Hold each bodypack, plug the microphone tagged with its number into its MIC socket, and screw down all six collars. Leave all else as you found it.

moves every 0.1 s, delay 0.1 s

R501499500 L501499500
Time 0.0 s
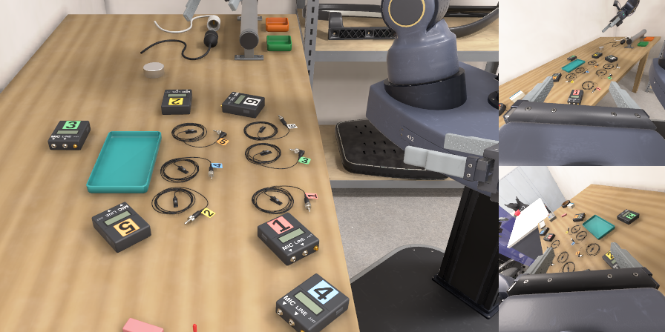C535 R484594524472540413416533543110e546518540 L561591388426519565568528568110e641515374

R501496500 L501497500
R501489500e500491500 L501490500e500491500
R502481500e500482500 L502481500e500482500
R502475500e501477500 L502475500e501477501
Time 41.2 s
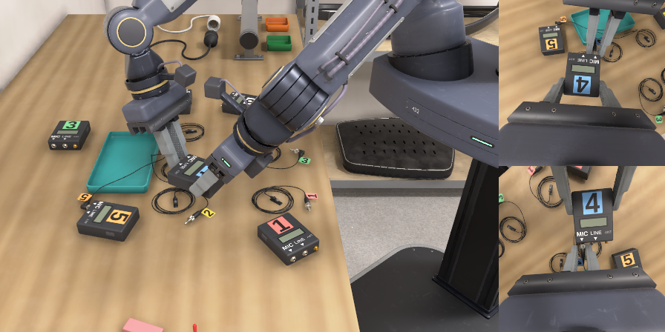C535 R475628431525596486451500413015e518530473 L487626418447579530549500587064e573530429

hold
hold
hold
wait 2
R503499503500501500500
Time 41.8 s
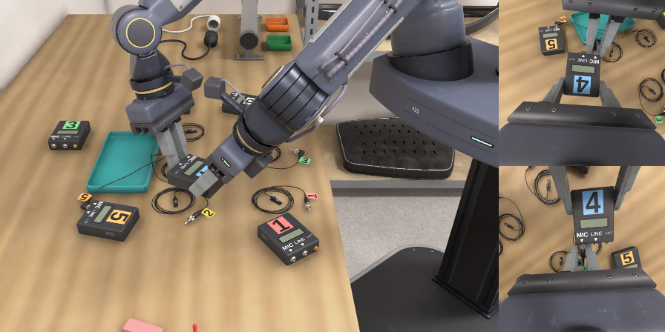C535 R475628431522597488451500413015e519528472 L487626418447579530549500587064e573530429

R506502504
R510521501
R512539496501500500500
R507533492
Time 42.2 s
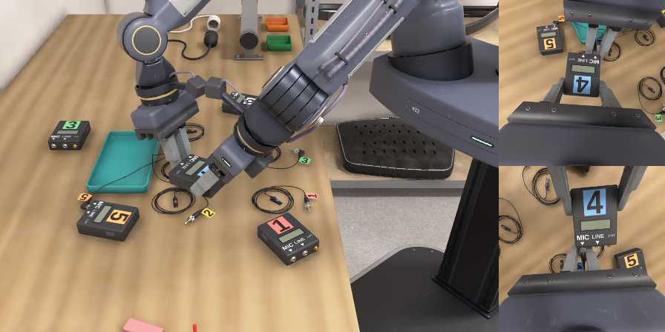C535 R477636431522597487450500413016e518531471 L488626418447579531550500586064e573530429

R499509490
R493478494
R491458502
R496465509
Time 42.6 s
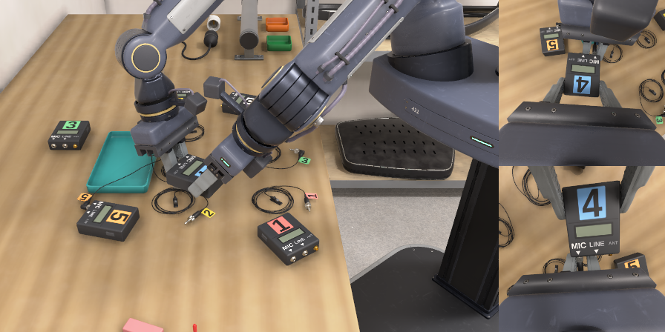C535 R475633429522597488450500413015e518533469 L487625417446578530549500587064e573530428

R505490511
R511521506
R512540498
R507533492
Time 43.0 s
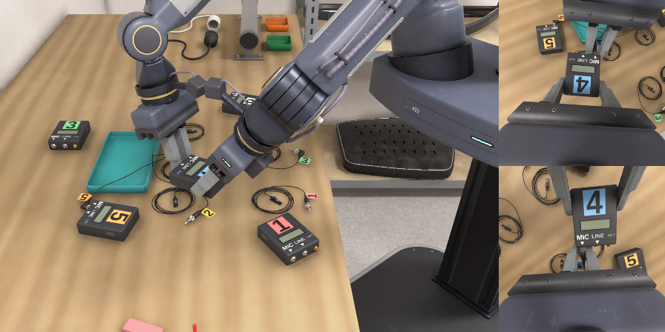C535 R477636431521597487450500413016e518531471 L488626418448580531551499586064e573530429

R499510489
R493478494
R491459502
R497466509
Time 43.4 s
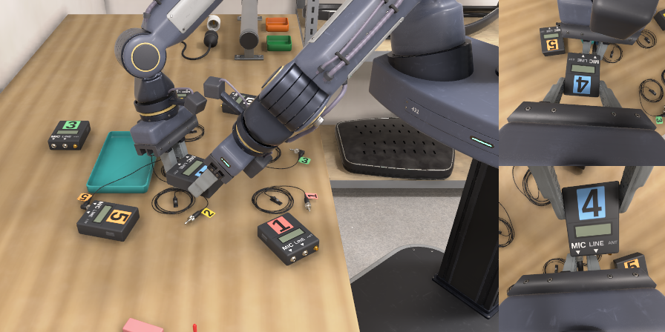C535 R475631429522597488450500413015e519531471 L487625418446578530549500587064e573529428

R505489512
R511521506
R512541498
R506533492
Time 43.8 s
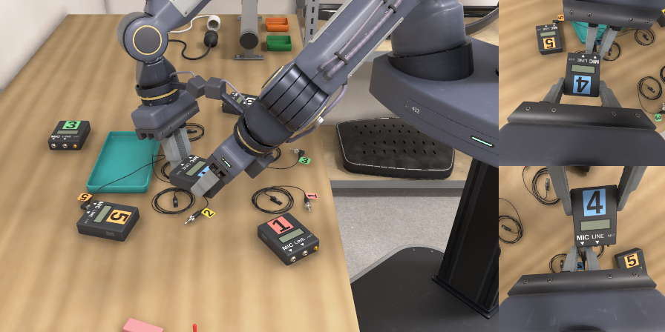C535 R477636431521597487450500413016e518531471 L488626418448580531551499586063e573530429

R499510490
R494481494
R492462501
R495467506
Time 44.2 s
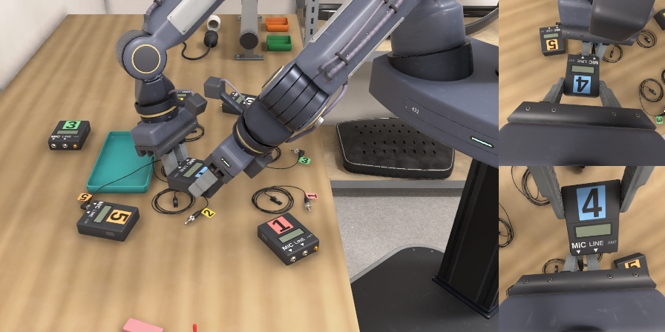C535 R476634429522597488450500413015e518533469 L487625417446578530549500587064e573530428

R501486507
R503497504
hold
hold
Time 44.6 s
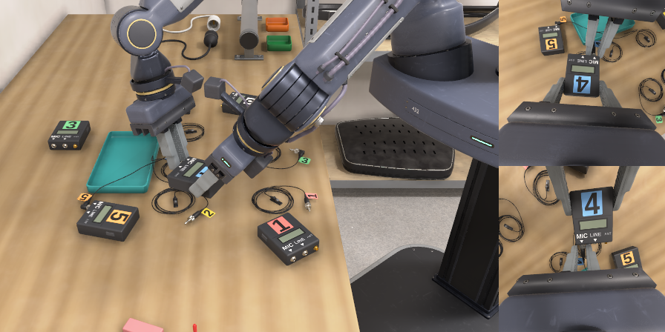C535 R475628431522597488450500413015e519528472 L487626418447579530549500587064e573530429

R501501499497500502500
R500503498494499504485
R501502498
R501500499
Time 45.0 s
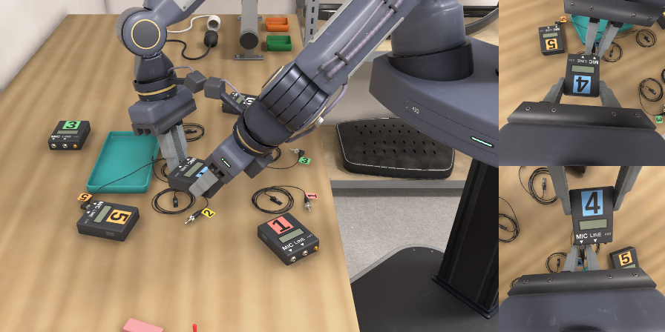C535 R475629431519597483451494413015e519527474 L487626418447579530549500587064e573530429

hold
hold
hold
R502499500501500500500
R502499500506500496500
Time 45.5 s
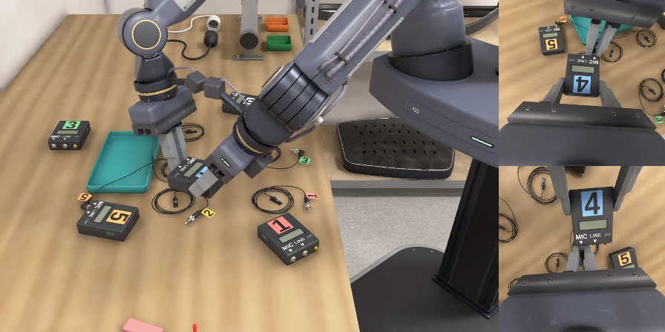C535 R475629431519597483451494413010e519527474 L487626418447579530549500587064e573530429

R502499501513499493500
R502500501516498491500
R502499501516499491500
R502499502516499492500
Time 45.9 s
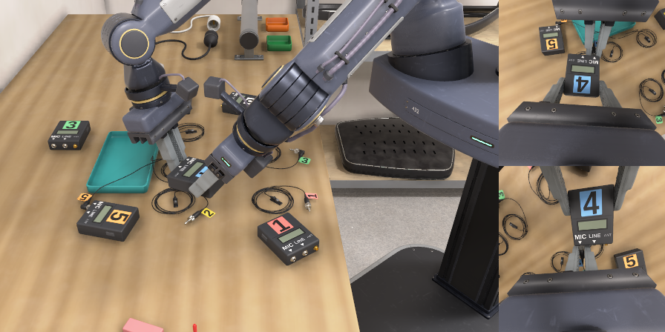C535 R475629431529596501453515413010e518539465 L487626418447579530549500587064e573530429

R502499502514499493500
R503499501509499495500
R502499501504500498510
hold
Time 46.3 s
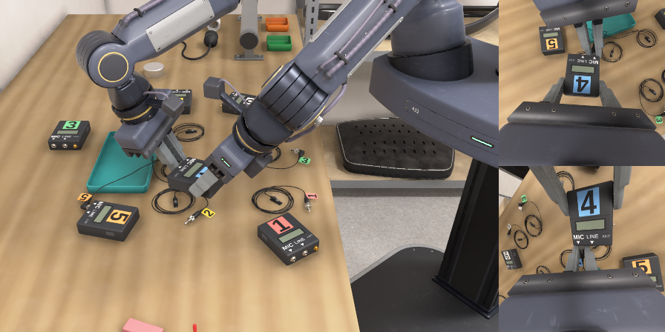C535 R475629431538591517456534417010e517550460 L487626418447579530549500587064e573530429

hold
hold
hold
hold
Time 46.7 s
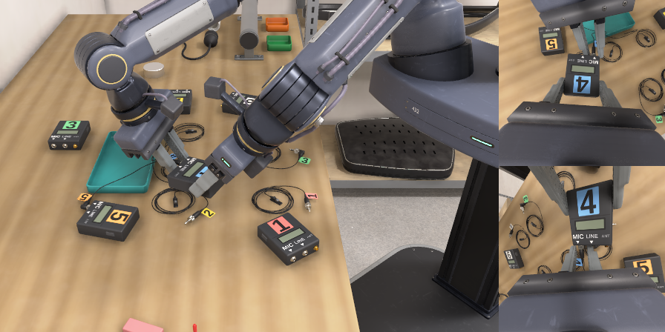C535 R475629431538591517456534417020e517550460 L487626418447579530549500587064e573530429

R497490499
R495482498499501500500 L502499499
R506483499496507499500 L506499494500499500500
R521488500493514498500 L510499488500497501500e501498496
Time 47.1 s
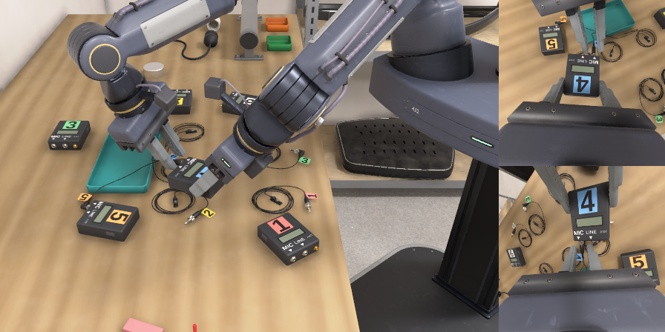C535 R475624431539591513453532418020e517548462 L488626417447579530549500587064e573529428

R532492501491518498497 L505501480500493502500
R538499502490520498500 L492507470501488502500
R541504501490520498500 L482510464501485502500
R546507502488523499500 L477513457500481503500
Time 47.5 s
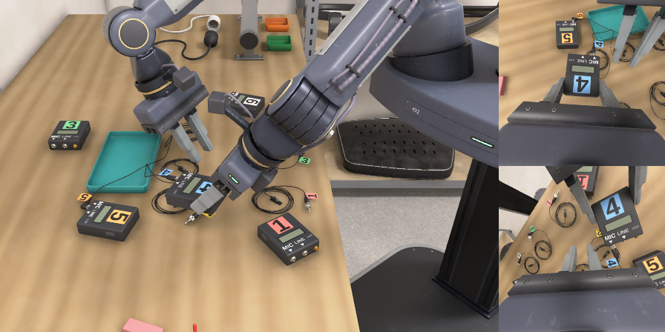C535 R489624431542590488431523431017e521527472 L485629405441578522535500594064e571533424

R550506503487525500500 L474513453500479504500e488530489
R553506504486527501500 L476514455500479504500
R553507503486527502500 L480514462500482503500
R547507504488525503500 L486512473500488502500
